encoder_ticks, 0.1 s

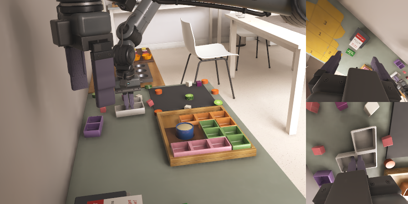R joints -22 28 -13 74 -27 -42 144, 183 -360 25, 0 0 -100, -98 20 0, 7. L joints -1 13 -24 114 25 -108 13, 394 187 337, 5 4 -100, 22 -98 -3, 94. Torso joints 753. Base. Camera 462 658 517, -32 -86 -41, -93 37 -7
1794,2362,1903,2893,1745,1572,3681,7,2036,2190,1774,3346,2337,819,2199,94,753,0,0,2048

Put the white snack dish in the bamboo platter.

1762,2385,1919,2968,1710,1542,3717,5,2036,2190,1773,3345,2337,820,2199,94,753,0,0,2048
